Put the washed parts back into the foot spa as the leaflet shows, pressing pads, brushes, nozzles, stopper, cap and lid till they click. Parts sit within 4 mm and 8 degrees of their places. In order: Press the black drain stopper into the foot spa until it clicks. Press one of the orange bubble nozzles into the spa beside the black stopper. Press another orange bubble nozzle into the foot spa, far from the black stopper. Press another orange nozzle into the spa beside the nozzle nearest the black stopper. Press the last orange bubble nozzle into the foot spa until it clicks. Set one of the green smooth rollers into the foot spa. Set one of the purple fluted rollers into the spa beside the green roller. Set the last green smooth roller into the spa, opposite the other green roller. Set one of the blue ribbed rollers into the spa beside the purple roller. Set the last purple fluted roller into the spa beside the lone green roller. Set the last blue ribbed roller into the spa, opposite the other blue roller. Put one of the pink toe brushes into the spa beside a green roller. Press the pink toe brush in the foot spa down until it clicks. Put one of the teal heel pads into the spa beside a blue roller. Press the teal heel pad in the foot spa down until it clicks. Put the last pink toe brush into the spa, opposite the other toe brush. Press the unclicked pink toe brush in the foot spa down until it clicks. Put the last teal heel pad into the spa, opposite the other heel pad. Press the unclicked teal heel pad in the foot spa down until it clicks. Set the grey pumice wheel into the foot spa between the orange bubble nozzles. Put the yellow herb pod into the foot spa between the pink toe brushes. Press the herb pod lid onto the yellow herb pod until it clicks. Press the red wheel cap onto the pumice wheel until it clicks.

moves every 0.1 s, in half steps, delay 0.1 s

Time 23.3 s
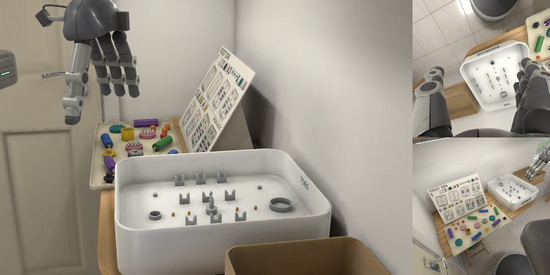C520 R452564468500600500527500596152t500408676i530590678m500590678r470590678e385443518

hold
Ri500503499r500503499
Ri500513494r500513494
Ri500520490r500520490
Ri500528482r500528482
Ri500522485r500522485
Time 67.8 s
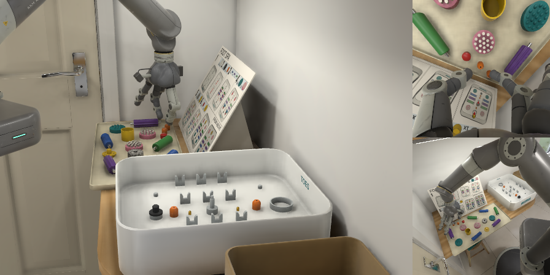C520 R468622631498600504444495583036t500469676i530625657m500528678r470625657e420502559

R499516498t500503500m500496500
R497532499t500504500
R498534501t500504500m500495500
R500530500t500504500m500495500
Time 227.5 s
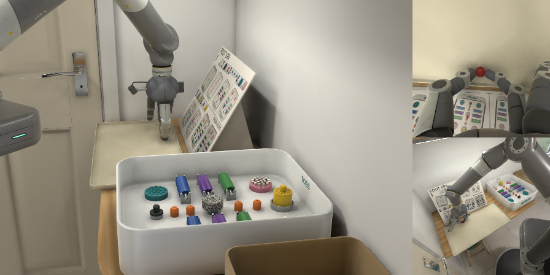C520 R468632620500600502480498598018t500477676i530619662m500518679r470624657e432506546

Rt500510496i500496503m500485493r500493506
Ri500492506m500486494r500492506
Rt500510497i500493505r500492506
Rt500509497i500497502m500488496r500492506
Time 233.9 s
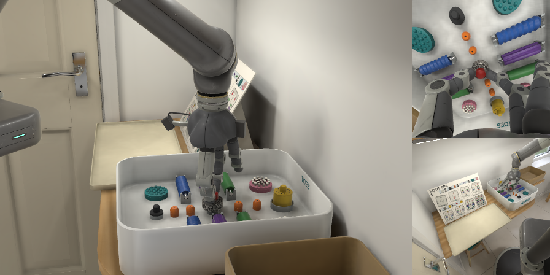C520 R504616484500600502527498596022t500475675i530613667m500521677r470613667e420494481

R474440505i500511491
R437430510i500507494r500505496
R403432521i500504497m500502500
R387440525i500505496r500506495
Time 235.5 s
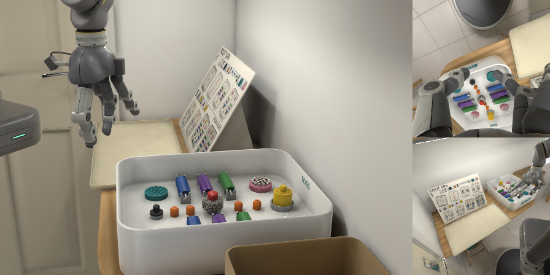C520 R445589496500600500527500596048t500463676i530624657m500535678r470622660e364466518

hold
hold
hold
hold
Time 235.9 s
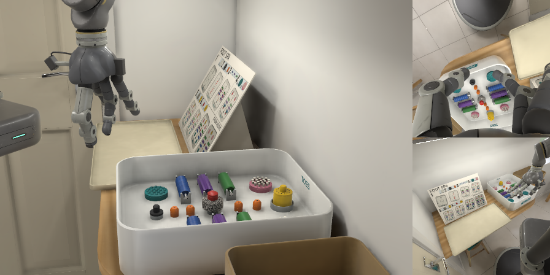C520 R445589496500600500527500596048t500463676i530624657m500535678r470622660e365466518

hold
hold
hold
hold
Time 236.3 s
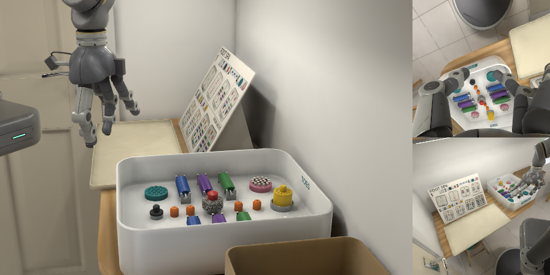C520 R445589496500600500527500596048t500463676i530624657m500535678r470622660e365466518

done
